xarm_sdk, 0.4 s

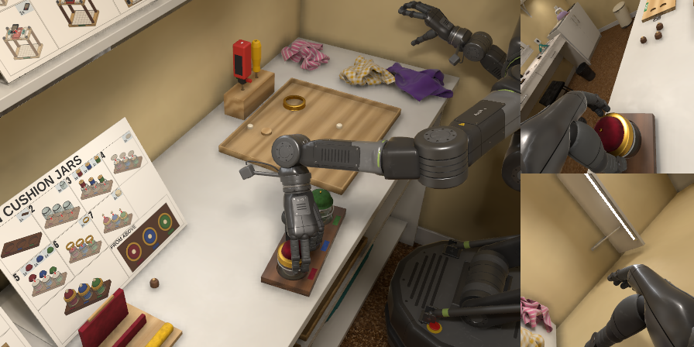R 411 -321 182, 89 -22 -41, 44 9 90, 96, tips 15 -12 123, 21 106 124, 4 106 125, -13 107 122, -28 104 102. L 383 639 72, 1 0 -100, 61 -79 0, 77, tips 15 -1 124, 24 -93 125, 7 -93 125, -10 -41 64, -21 -39 59. Base. Camera 44 1491 1025, 34 -70 -63, -90 -44 0
right.set_servo_cartesian([410.5, -320.8, 182.0, 114.5, 10.2, 80.5])
right.set_gripper_position(850)
right.move_thumb(14.9, -12.1, 123.0)
right.move_index(21.1, 105.7, 124.2)
right.move_middle(4.0, 106.4, 125.3)
right.move_ring(-12.5, 106.7, 121.6)
right.move_little(-28.2, 104.4, 102.2)
left.set_servo_cartesian([382.6, 639.1, 72.3, 179.8, -0.2, 37.6])
left.set_gripper_position(684)
left.move_thumb(15.1, -0.7, 124.5)
left.move_index(23.9, -93.0, 125.2)
left.move_middle(6.8, -93.0, 124.8)
left.move_ring(-10.3, -40.7, 64.5)
left.move_little(-21.3, -38.6, 58.6)
base.move(0.0, 0.0, 0.0)

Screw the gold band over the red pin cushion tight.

right.set_servo_cartesian([411.5, -320.7, 182.1, 114.5, 10.1, 80.5])
right.move_thumb(14.9, -12.0, 123.1)
right.move_index(21.1, 105.6, 124.3)
right.move_middle(3.9, 106.3, 125.3)
right.move_ring(-12.6, 106.7, 121.6)
left.set_servo_cartesian([383.4, 638.8, 73.3, 180.0, -0.2, 76.2])
left.set_gripper_position(590)
left.move_thumb(15.0, -1.8, 124.4)
left.move_index(23.9, -83.3, 125.2)
left.move_middle(6.0, -84.5, 124.8)
left.move_ring(-10.3, -40.7, 65.2)
left.move_little(-21.2, -38.6, 59.0)
base.move(0.0, -0.1, 0.0)
